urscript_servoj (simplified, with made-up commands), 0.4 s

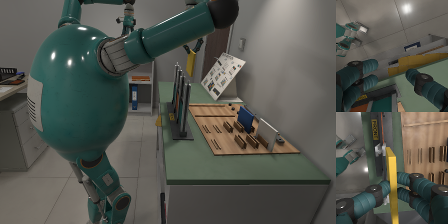R joints 118 81 -71 113 120 -104 102, 364 -236 378, 6 -3 -100, 77 -63 7, 2, tips 0 -8 144, 12 11 146, -12 11 146. L joints 148 82 -117 109 -53 90 72, 379 268 358, 0 1 -100, 89 45 0, 35, tips 0 27 145, 12 -26 147, -12 -26 147. Torso joints 480. Base. Camera -352 -835 482, 65 65 -40, 72 -69 6
right: servoj([2.0642, 1.4066, -1.2391, 1.9670, 2.0858, -1.8179, 1.7734])
right: rq_move(251)
right: set_thumb([0.000, -0.008, 0.144])
right: set_index([0.012, 0.011, 0.146])
right: set_middle([-0.012, 0.011, 0.146])
left: servoj([2.5854, 1.4260, -2.0468, 1.8948, -0.9329, 1.5646, 1.2598])
left: rq_move(184)
left: set_thumb([0.000, 0.027, 0.145])
left: set_index([0.012, -0.026, 0.147])
left: set_middle([-0.012, -0.026, 0.147])
set_torso([0.480])
set_base([0.000, 0.000, 0.0000])

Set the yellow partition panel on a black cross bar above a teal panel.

right: servoj([2.0734, 1.4168, -1.2332, 2.0059, 2.0978, -1.8253, 1.8027])
right: rq_move(255)
right: set_thumb([0.000, 0.020, 0.126])
right: set_index([0.012, -0.015, 0.132])
right: set_middle([-0.012, -0.014, 0.133])
left: servoj([2.5864, 1.4269, -2.0465, 1.8957, -0.9328, 1.5650, 1.2605])
left: rq_move(183)
left: set_index([0.012, -0.027, 0.147])
